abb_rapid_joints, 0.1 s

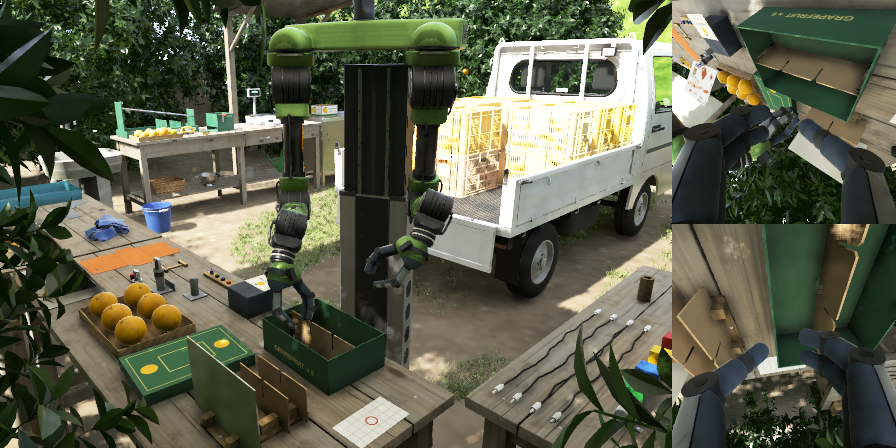R joints -27 4 99 -16 -68 -122, 517 19 979, 4 36 -93, -92 37 10, 30, tips 0 -24 145, 12 23 147, -12 23 147. L joints 20 -23 132 21 -81 -126, 384 173 1067, 23 -75 -62, 59 61 -53, 28, tips 0 23 146, 12 -22 147, -12 -22 147. Torso joints 783. Base. Camera 1524 578 1590, -87 -39 -30, -41 91 -1
T_ROB_R: MoveAbsJ [-27.2,4.2,99.0,-15.8,-67.9,-121.5], vmax, fine, tool0;
T_ROB_R: g_MoveTo 29.7;
T_ROB_R: Set_thumb [0.0,-23.9,145.1];
T_ROB_R: Set_index [11.5,23.0,146.6];
T_ROB_R: Set_middle [-11.5,22.8,146.8];
T_ROB_L: MoveAbsJ [20.0,-23.0,132.5,21.5,-80.6,-125.9], vmax, fine, tool0;
T_ROB_L: g_MoveTo 28.2;
T_ROB_L: Set_thumb [0.0,23.5,145.5];
T_ROB_L: Set_index [11.5,-21.6,146.5];
T_ROB_L: Set_middle [-11.5,-21.9,146.5];
Set_torso [782.7];
Set_base [0.0,0.0,0.0];

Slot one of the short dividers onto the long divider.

T_ROB_R: MoveAbsJ [-19.9,12.7,87.0,-9.4,-59.6,-127.0], vmax, fine, tool0;
T_ROB_R: Set_thumb [0.0,-24.0,145.1];
T_ROB_R: Set_index [11.5,23.1,146.5];
T_ROB_R: Set_middle [-11.5,22.6,146.8];
T_ROB_L: MoveAbsJ [20.1,-23.1,132.5,21.5,-80.6,-126.0], vmax, fine, tool0;
T_ROB_L: g_MoveTo 28.3;
T_ROB_L: Set_thumb [0.0,23.6,145.5];
T_ROB_L: Set_index [11.5,-21.5,146.4];
T_ROB_L: Set_middle [-11.5,-21.6,146.4];
Set_base [0.1,0.1,0.0];
